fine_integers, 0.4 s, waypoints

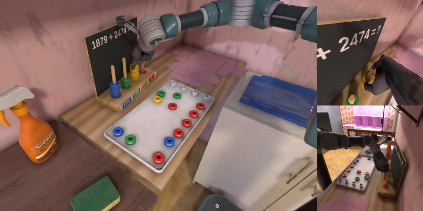R 678 -19 107, 31 20 -93, 55 -84 0, 18, tips 14 23 124, 15 69 126, 7 44 66, -10 42 59, -21 41 54. Camera 170 425 457, 48 -59 -65, -74 -67 6
67761,-1905,10661,-28577,-8492,-5489,1804,1408,2347,12426,1496,6932,12581,672,4371,6636,-1001,4195,5888,-2122,4053,5350

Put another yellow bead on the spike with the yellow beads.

67767,-1886,10654,-28574,-8493,-5489,2320,1390,1947,12425,1496,7252,12580,670,4374,6652,-1012,4202,5877,-2072,4057,5362
